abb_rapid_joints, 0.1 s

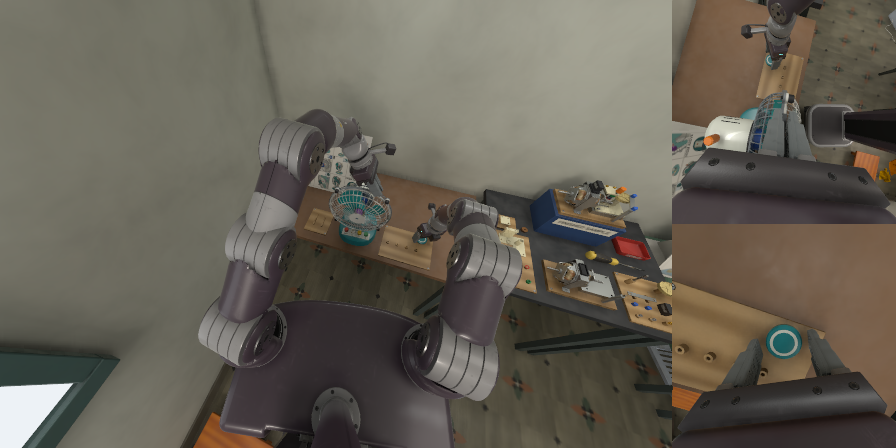R joints 17 65 35 45 11 26 137, 549 -315 31, 16 4 -99, 29 -96 0, 64. L joints -17 50 -8 82 -144 -57 -102, 522 -68 339, -7 -49 -87, -99 15 -1, 8. Torso joints 793. Base. Camera 12 7 896, 54 7 -84, 12 -99 0
T_ROB_R: MoveAbsJ [16.6,65.5,35.4,45.4,11.1,26.1,136.8], vmax, fine, tool0;
T_ROB_R: g_MoveTo 64.1;
T_ROB_L: MoveAbsJ [-17.2,49.5,-7.6,81.5,-144.5,-56.8,-101.7], vmax, fine, tool0;
T_ROB_L: g_MoveTo 8.4;
Set_torso [793.3];
Set_base [0.0,0.0,0.0];

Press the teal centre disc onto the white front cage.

T_ROB_R: MoveAbsJ [16.5,66.3,35.2,44.9,11.2,25.9,136.7], vmax, fine, tool0;
T_ROB_L: MoveAbsJ [-17.2,50.0,-7.4,81.3,-144.4,-56.7,-101.9], vmax, fine, tool0;
T_ROB_L: g_MoveTo 0.3;
Set_base [-0.1,0.0,0.0];
